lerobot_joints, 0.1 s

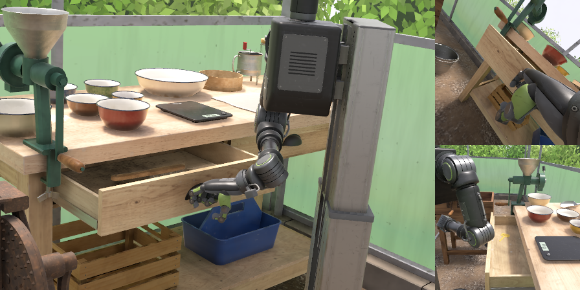R joints 4 26 90 110 -48 102 -69, 243 27 752, 30 -4 -95, 88 -38 29, 29, tips 18 20 98, 19 80 97, 7 50 70, -12 46 64, -26 44 58. Torso joints 816. Camera 186 1542 1379, 2 -96 -28, -100 -5 8
{"j1.pos": 3.8, "j2.pos": 25.7, "j3.pos": 89.8, "j4.pos": 110.5, "j5.pos": -47.7, "j6.pos": 101.9, "j7.pos": -69.2, "grip.pos": 34, "thumb_x.pos": 17.9, "thumb_y.pos": 20.3, "thumb_z.pos": 97.7, "index_x.pos": 19.1, "index_y.pos": 80.2, "index_z.pos": 97.5, "middle_x.pos": 6.5, "middle_y.pos": 50.2, "middle_z.pos": 70.3, "ring_x.pos": -12.1, "ring_y.pos": 46.3, "ring_z.pos": 63.6, "little_x.pos": -26.0, "little_y.pos": 43.6, "little_z.pos": 58.0, "t1.pos": 815.9}

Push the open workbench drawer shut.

{"j1.pos": -2.1, "j2.pos": 22.4, "j3.pos": 93.9, "j4.pos": 103.7, "j5.pos": -45.8, "j6.pos": 108.8, "j7.pos": -62.1, "grip.pos": 34, "thumb_x.pos": 18.0, "thumb_y.pos": 20.3, "thumb_z.pos": 97.7, "index_x.pos": 18.8, "index_y.pos": 80.2, "index_z.pos": 97.4, "middle_x.pos": 6.5, "middle_y.pos": 50.2, "middle_z.pos": 70.4, "ring_x.pos": -12.1, "ring_y.pos": 46.5, "ring_z.pos": 63.6, "little_x.pos": -26.0, "little_y.pos": 43.6, "little_z.pos": 58.1, "t1.pos": 815.6}
